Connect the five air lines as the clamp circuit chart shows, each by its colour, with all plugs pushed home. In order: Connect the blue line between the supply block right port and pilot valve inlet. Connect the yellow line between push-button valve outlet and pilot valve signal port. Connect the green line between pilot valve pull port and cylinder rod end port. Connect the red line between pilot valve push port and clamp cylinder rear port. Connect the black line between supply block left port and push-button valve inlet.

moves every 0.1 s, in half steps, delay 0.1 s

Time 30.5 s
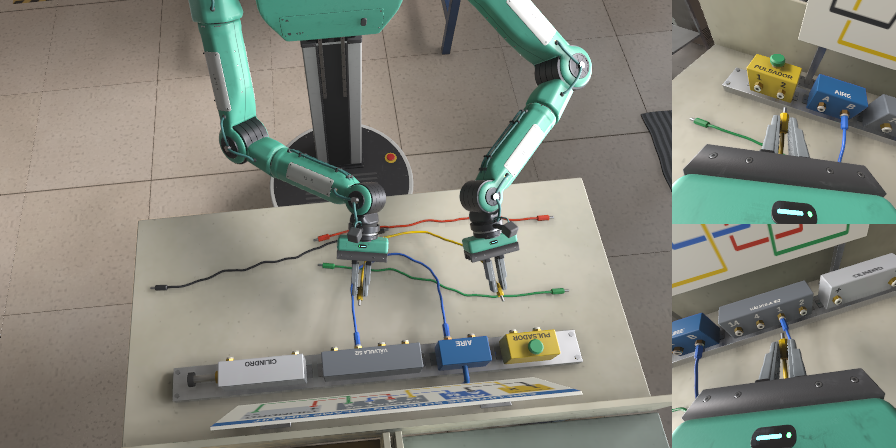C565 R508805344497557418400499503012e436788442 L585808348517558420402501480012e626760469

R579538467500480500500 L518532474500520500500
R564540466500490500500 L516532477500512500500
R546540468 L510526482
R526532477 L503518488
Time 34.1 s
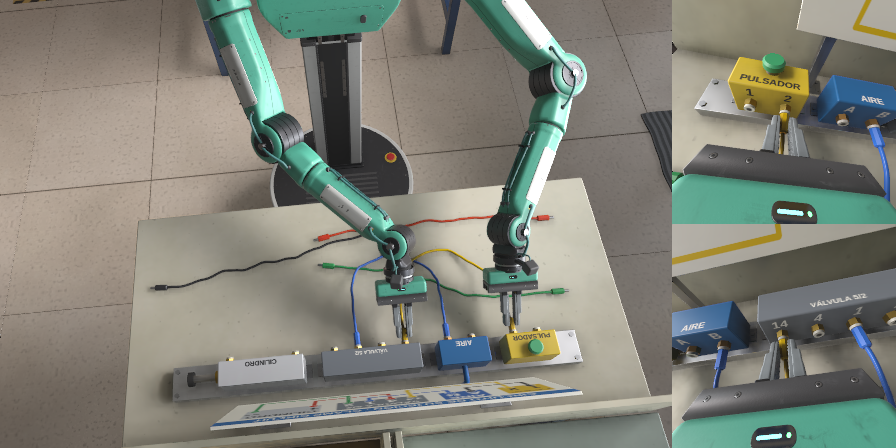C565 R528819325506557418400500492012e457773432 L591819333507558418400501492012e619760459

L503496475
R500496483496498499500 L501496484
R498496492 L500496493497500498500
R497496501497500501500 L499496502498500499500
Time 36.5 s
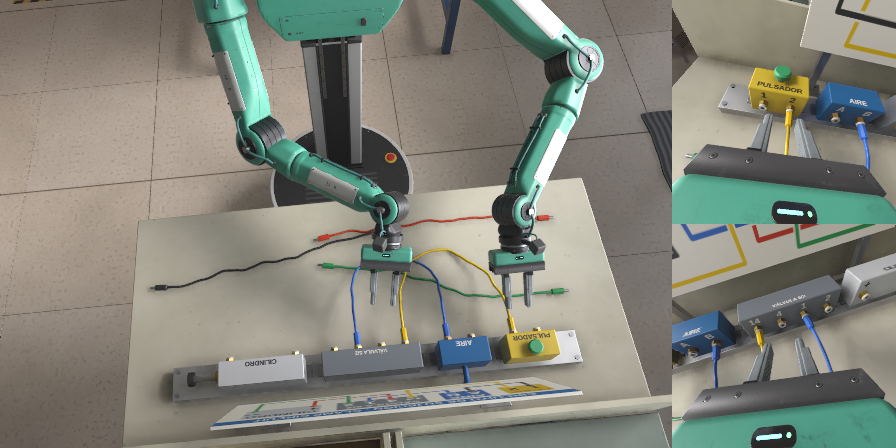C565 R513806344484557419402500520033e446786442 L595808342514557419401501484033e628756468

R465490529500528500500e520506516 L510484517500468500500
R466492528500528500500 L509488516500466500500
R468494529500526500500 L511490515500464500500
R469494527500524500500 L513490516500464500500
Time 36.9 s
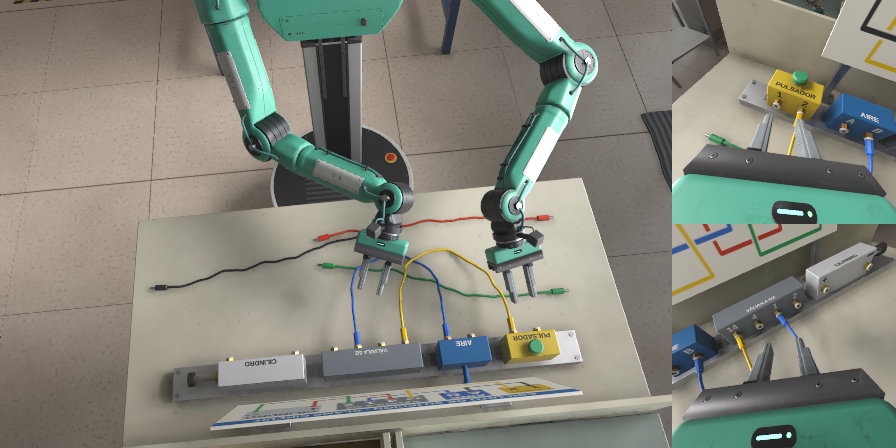C565 R506804350467557424408500540033e449787445 L598806345534557425409500459033e624760466

R467494526500524500500 L513492516500464500500
R467496526500526500500 L513494516500464500500
R469498527500526500500 L514496515501466498500
R469498527500524500500 L514498515501466498500
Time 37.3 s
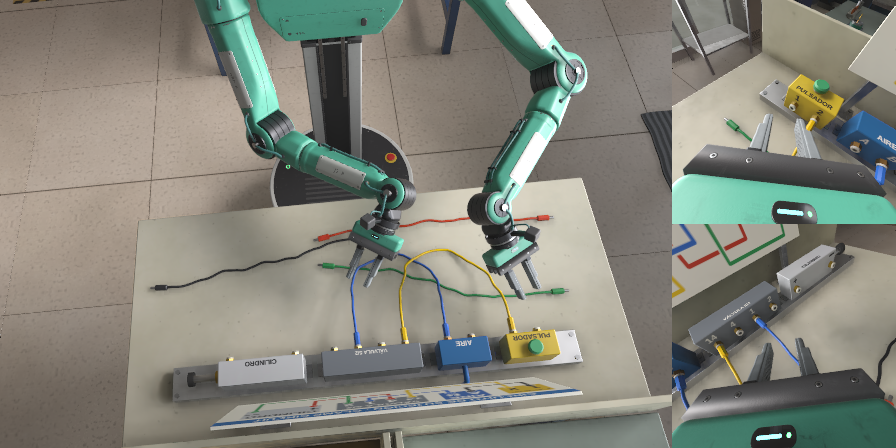C565 R500804355455557431416500554033e451788447 L601805348551557435421500439033e619764463

R467498526501524498500 L514498515500464500500
R467500526501526498500 L514498515500464500500
R467502526500526500500 L514500515500466500500
R467502526500524500500 L514502515500466500500
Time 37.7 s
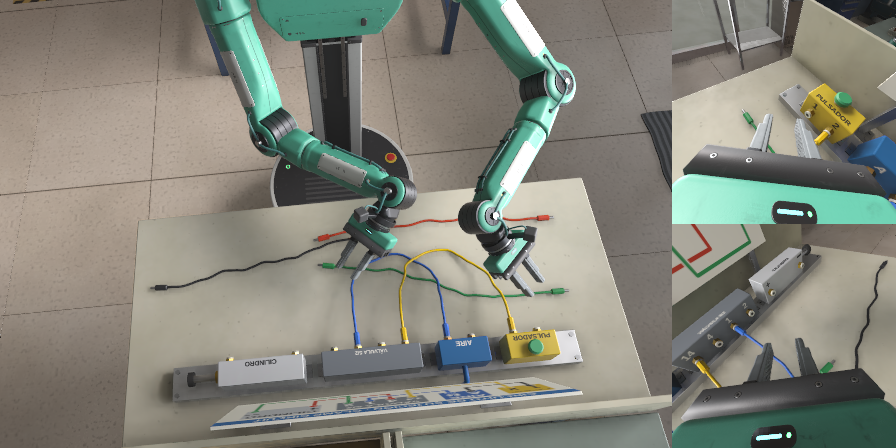C565 R493804361442557442430500571033e452789449 L605805351567557453443501418033e612767458

R469504527500524500500 L514504515500464500500
R469506527500524500500 L513506513500464500500
R467506526502524501500 L513508513500466500500
R467508526502524501500e498498496 L513508513501466498500
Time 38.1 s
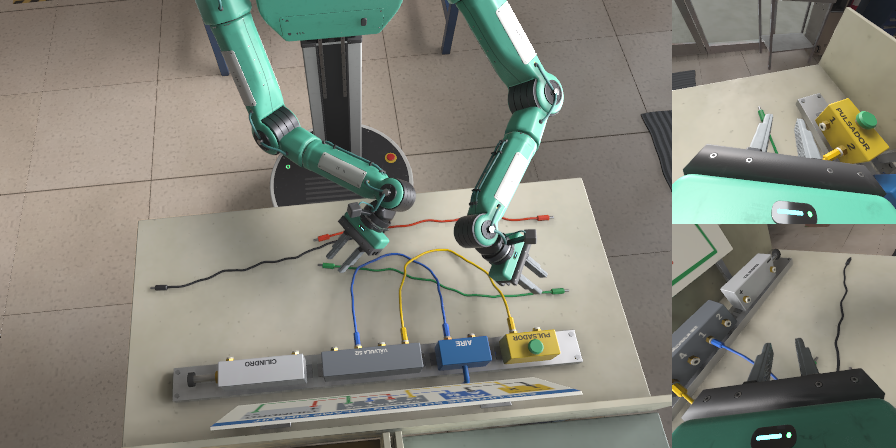C565 R487805366433557452442500581033e453790451 L608807353577557471464501407033e605769453

R467512526500522500500 L511510512501466498500
R464520528500518500500 L509516511500470500500
R464526531500514500500 L511520512500478500500
R471524524e491516523 L508516510500488500500
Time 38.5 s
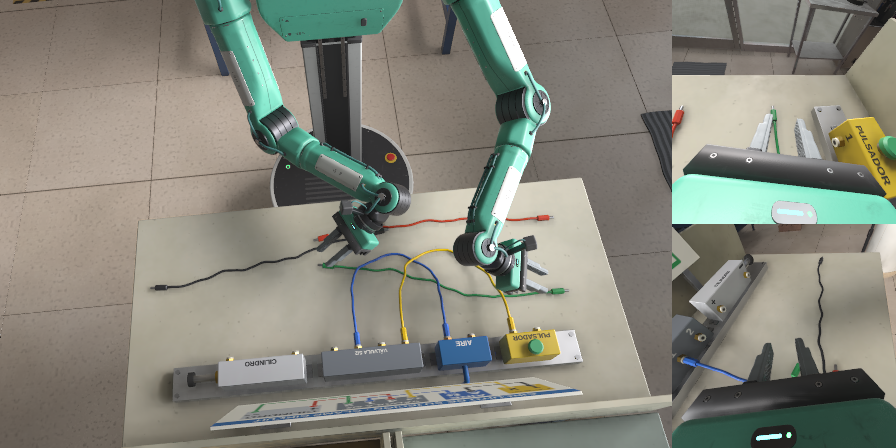C565 R480809372427557463455499589033e450792454 L611810355582557490487501401033e598770448

R481520516 L503510507
R492512509 L499506504
hold
hold
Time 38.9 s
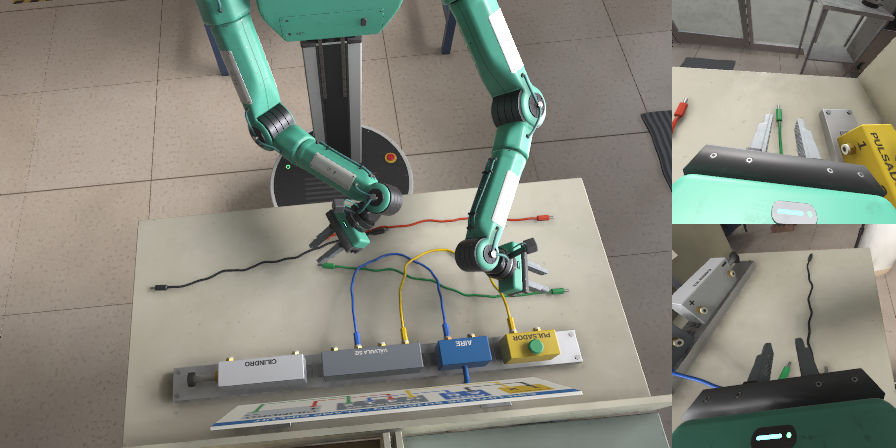C565 R477813375426557464456500590033e449794457 L612813356582557493490501400033e598770448

L499496502
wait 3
L498496503
hold
hold
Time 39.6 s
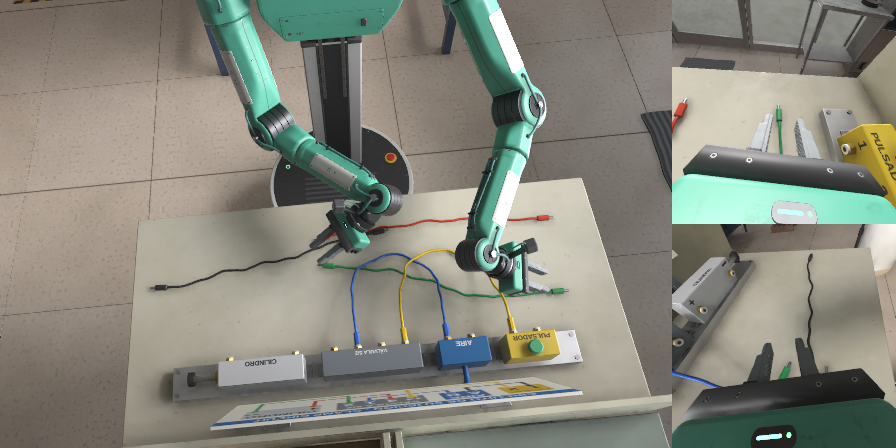C565 R477813375426557464456499590033e449794457 L612813357582557492490501400033e598770448

B500501500
B500509500
B500521500
B500527500
B500522500
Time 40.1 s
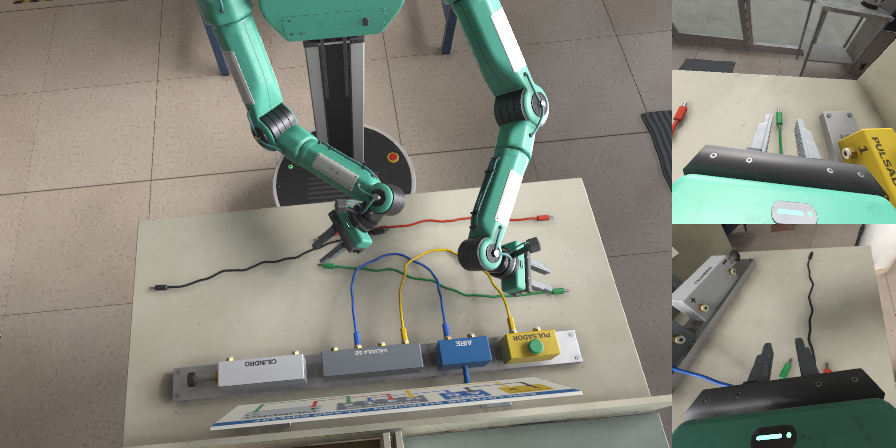C565 R481813375426557464456500590033e457794457 L617812357582556492490501401033e605770449

B500510500
R487500501
L481490499499500497500
hold
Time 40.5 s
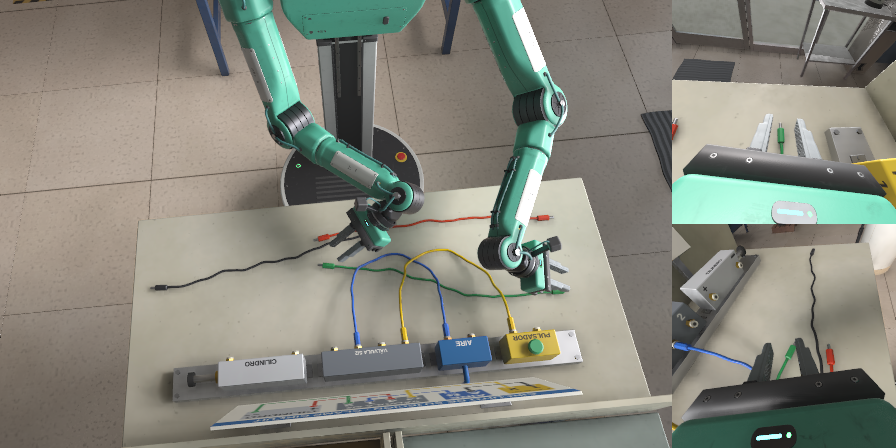C565 R486813375426557464456499590033e459794458 L621812357582557492490501401033e607770448

hold
R511496502500500500500
R503498502 L502498504
hold
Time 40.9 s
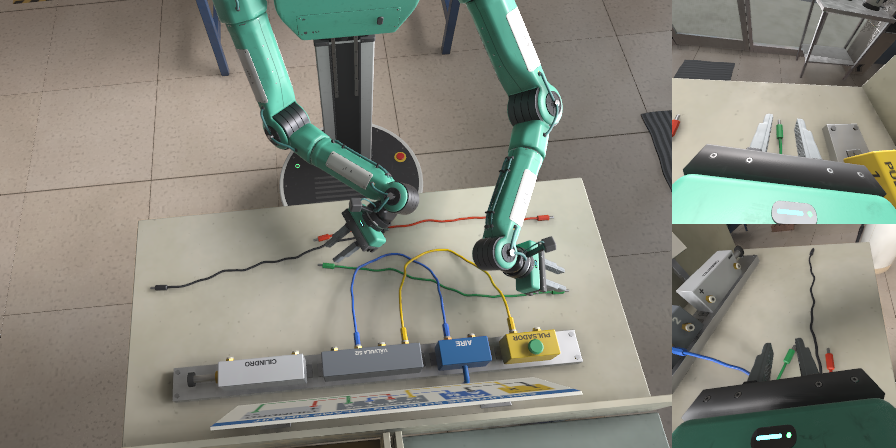C565 R487813375426557464456499590033e459794457 L623813357582557493490501400033e608770449

hold
hold
R493520500500498500515 L504518501500500500497
R489542498 L512542501
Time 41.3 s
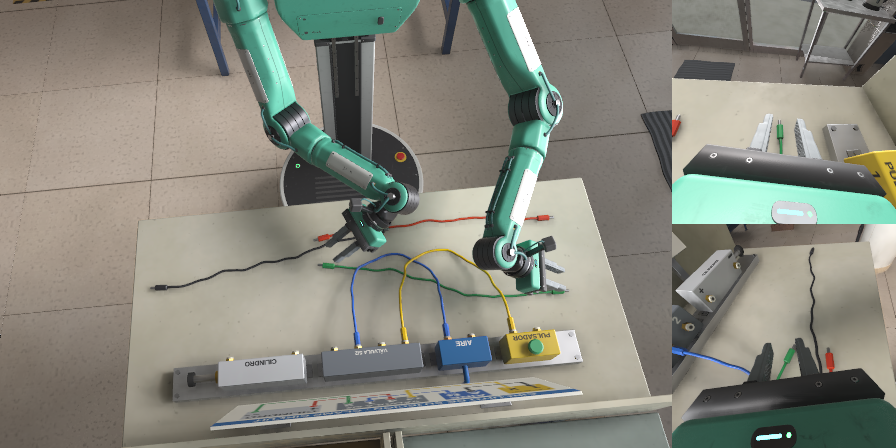C565 R486815375426557464456499590034e459794458 L622814357582557492490501400032e607770449

R485558497500496500500 L512558501
R483562496500494500500 L510562500
R485554497 L504554501
R490540500 L502538501
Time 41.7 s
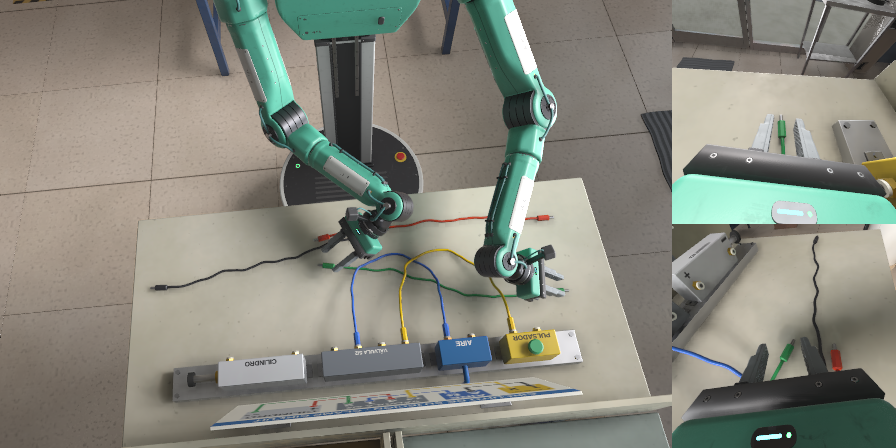C565 R483827374427557462453499588048e456796460 L625826357582557493490501400030e603773448

R494524501 L501522503
R499512502 L499510502
L499502502
R499504502
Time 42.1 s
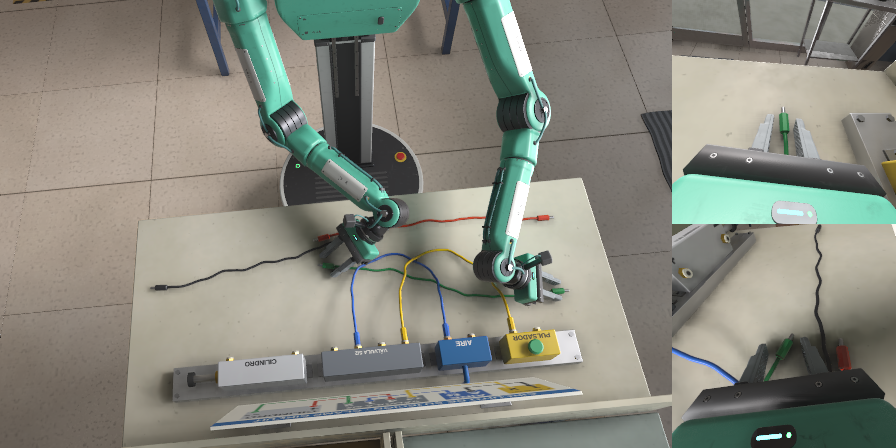C565 R483831374427557462453499588048e457796460 L625831357582556492490501400030e601773448

hold
R499504502499500497460 L499502502500500500470
R499504502499500497460
R500504500499500497460 L498502499499500502500
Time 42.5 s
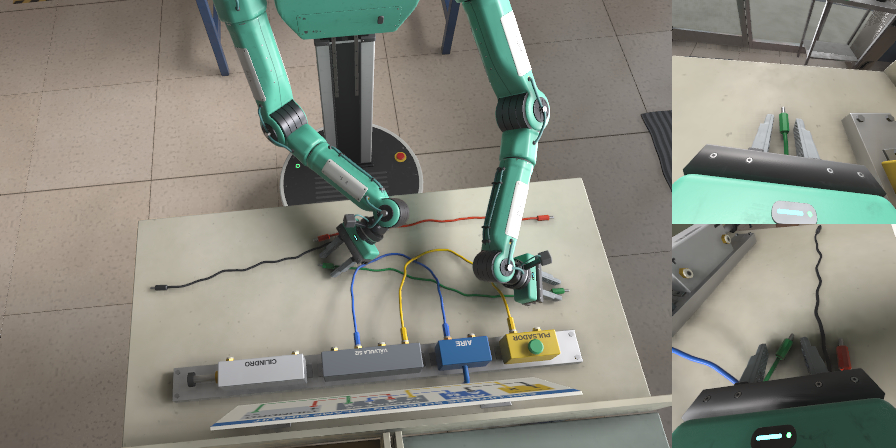C565 R482831375427557462453499588019e457796461 L625831357583556493490501400012e601773448

R501504496499500497481
hold
R497504498
hold
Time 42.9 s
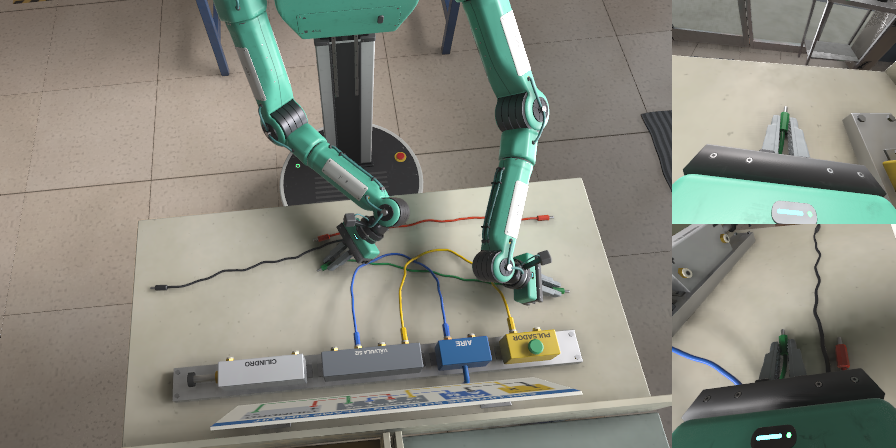C565 R483831375427557462454499589012e457796460 L625831357582556493491501400012e601773447

hold
R495486504 L498484506
R492466509 L494464515
R486448524e488508514 L488444538
R482440541e499514536 L476436559
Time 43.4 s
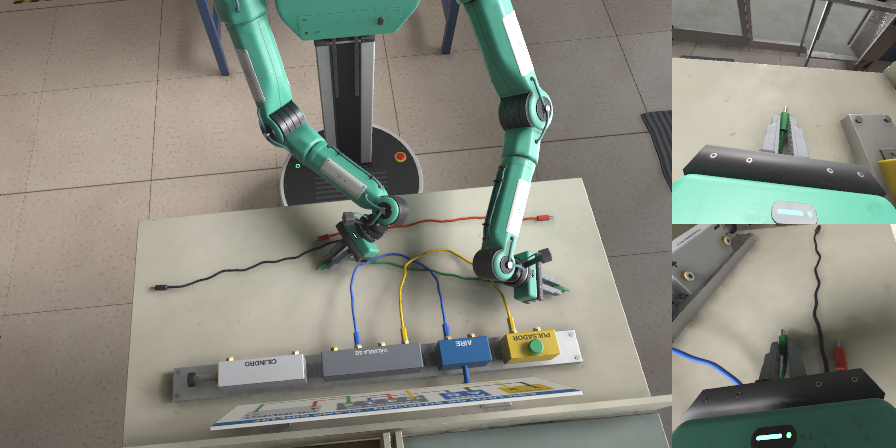C565 R482827375428558462453500588012e455798462 L624827359582557492490501400012e607774452

R474440548e507518553 L467436572
R469442549e511518561 L460442579
R462450549e506516558 L455446580
R459456545e501514552 L450450573e511516537
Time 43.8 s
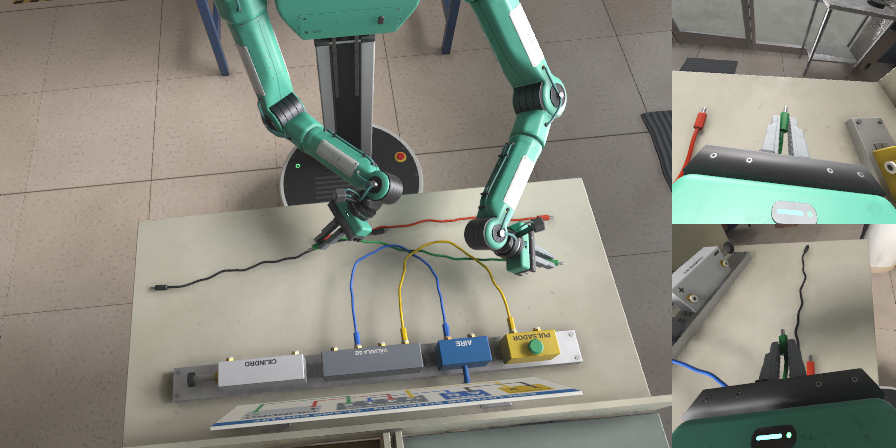C565 R477814386428558462453500588012e456802476 L617814374582557492490500401012e615776462

R466468535e503510538 L455462552498500499500e452566549
R475478522e505506525 L473478540501498498500e418586555
R479484517e498502513 L484486538e436560541
R481486516e495502511 L481482531e449540533
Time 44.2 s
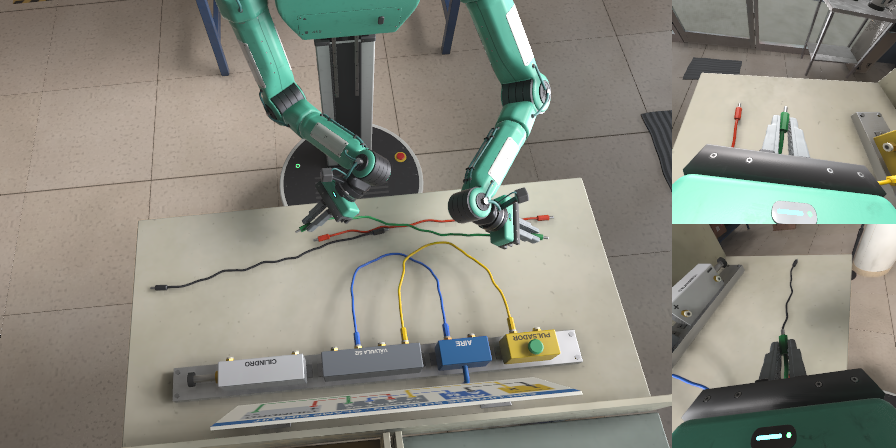C565 R470808392428558462453500588012e455804483 L609807385582557492490501400012e604789472

R481486516e499502516 L478482529e446538529
R473480518e505504525 L469480535e434540532
R456472528e499506536 L449472550e403550542
R443466534e501506544 L431466562e381550547
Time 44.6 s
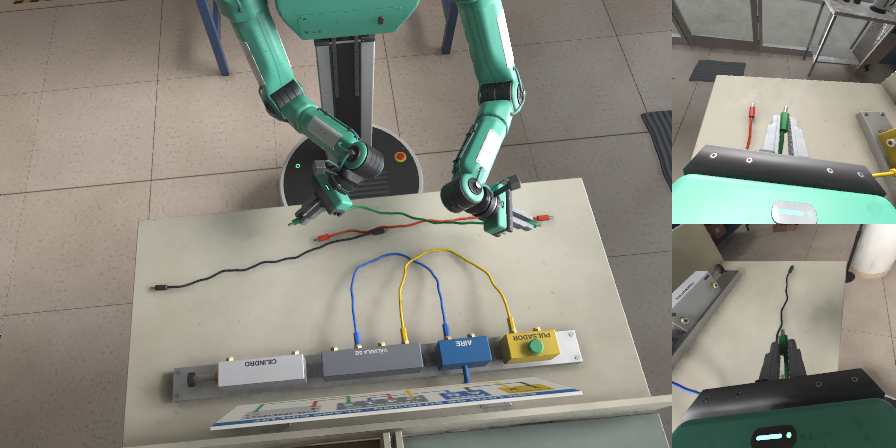C565 R466804396428558462453500588012e455805490 L603804392582557492490501400012e588798481

R434466530e499504543 L419464558e377538542
R434470522e496502534 L411468548499500497500e378524533
R436474512501498503500e495502528 L407474536499502497500e373514529
R439478504501492503500e481504521 L404478524501510498500e371506533
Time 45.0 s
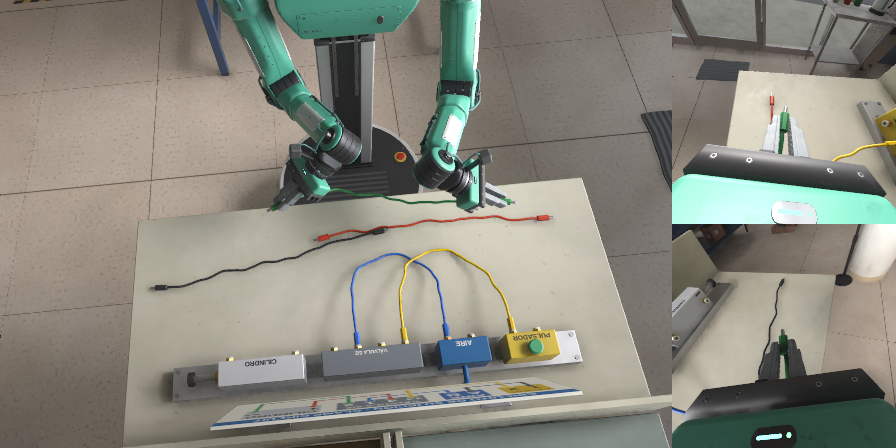C565 R452797401428558461452500588012e454805498 L585796404582557492489500401012e561805489

R445482496500482500500 L403480514501520498500e392500537
R447486488498476499500 L406484503500528500500e437498532
R455490484498472499500 L412490493500534500500e474500523
R464494478499470502500 L421494484500536500500
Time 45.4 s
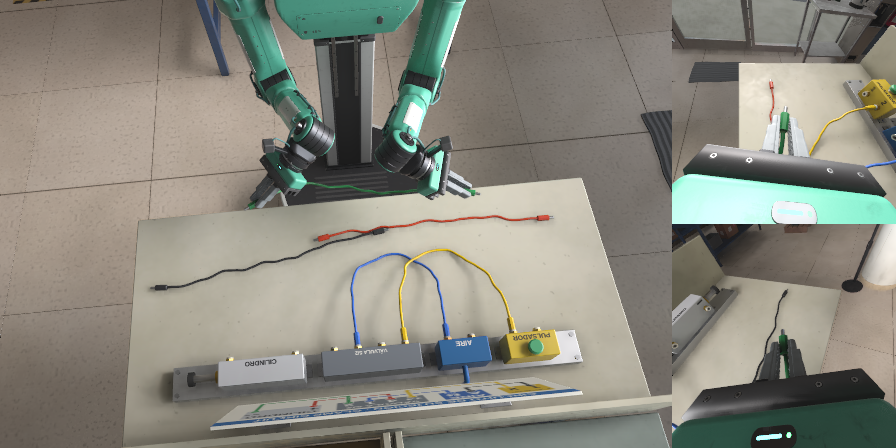C565 R438793399436558449438500578012e443807502 L562793405579556475469501405012e545805496

R469496471499468502500 L424498477499536502500
R472498466500468500500 L423500471499536502500
R472500464500470500500 L421500467500536500500e507500486
R475502459500470500500e419492483 L421502460500536500500e511498476
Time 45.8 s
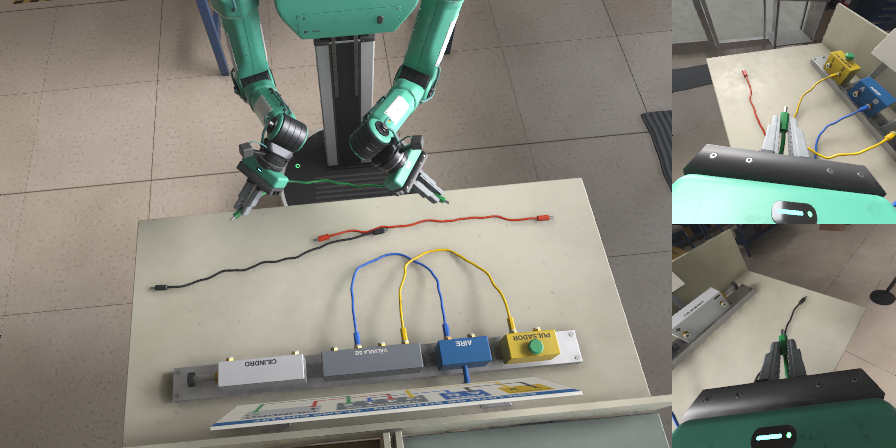C565 R431793391449558436421499562012e428807502 L544793399569556455445501417012e544805496

R478504454498468499500e415488478 L424506452500536500500
R482506449500468500500e427486479 L424508448502536501500
R484508445500470500500e438486474 L425508443499536502500e506494463
R489510442498470499500e440482471 L428512439499536502500e515492457
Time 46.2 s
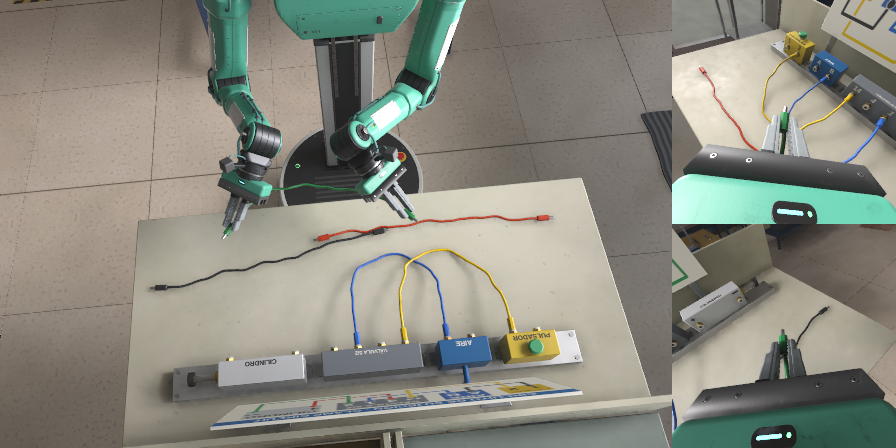C565 R426795380466558426409500541012e412804497 L526794387555557438424502435012e545803490

R493514437500468500500e441480469 L432516434499538502500
R496516434500468500500e444478464 L432516429501538503500
R498518433500470500500e448476459 L436518427502536501500
R500520432500470500500e451474454 L439520426500536500500
